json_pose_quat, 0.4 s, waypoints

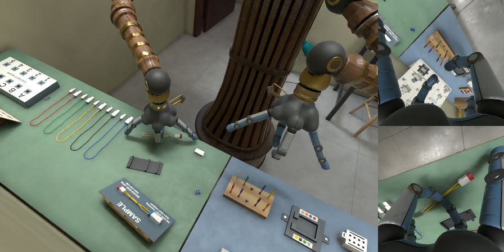R 702 -151 820, 0 0 -100, 89 46 0, 0, tips 0 -9 162, 137 0 166, 0 9 162, -135 0 166. L 674 250 1011, 34 0 -94, -93 -15 -34, 30, tips 0 25 163, 146 0 158, 0 -25 163, -143 0 160. Base. Camera 1151 198 1577, -57 -29 -77, -51 86 6
{"right": {"position": [0.702, -0.151, 0.820], "rotation": [0.001, 0.519, 0.855, 0.000], "gripper": 0.000, "thumb": [0.000, -0.009, 0.162], "index": [0.137, 0.000, 0.166], "middle": [0.000, 0.009, 0.162], "ring": [-0.135, 0.000, 0.166]}, "left": {"position": [0.674, 0.250, 1.011], "rotation": [0.113, -0.746, 0.643, -0.132], "gripper": 0.030, "thumb": [0.000, 0.025, 0.163], "index": [0.146, 0.000, 0.158], "middle": [0.000, -0.025, 0.163], "ring": [-0.143, 0.000, 0.160]}, "base": [0.000, 0.000, 0.000]}

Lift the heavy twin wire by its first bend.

{"right": {"position": [0.703, -0.152, 0.896], "rotation": [-0.007, 0.528, 0.849, 0.005], "thumb": [0.000, -0.006, 0.161], "index": [0.139, 0.000, 0.163], "middle": [0.000, 0.005, 0.160], "ring": [-0.137, 0.000, 0.165]}, "left": {"position": [0.673, 0.228, 1.004], "rotation": [0.108, -0.741, 0.650, -0.127], "index": [0.146, 0.000, 0.157], "middle": [0.000, -0.026, 0.163], "ring": [-0.147, 0.000, 0.156]}}
